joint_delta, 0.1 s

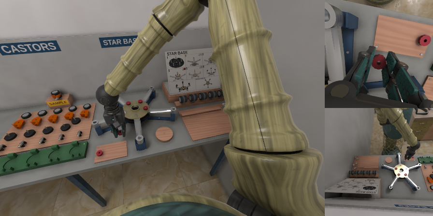R joints 134 13 38 118 -56 -43 86, 605 -7 85, 0 0 -100, 28 96 0, 26. Torso joints 577. Base. Head -24 42. Camera 127 -35 625, 68 -30 -66, -40 -91 0

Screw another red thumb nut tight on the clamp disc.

R492543509485483461385491 B500500500 E501500
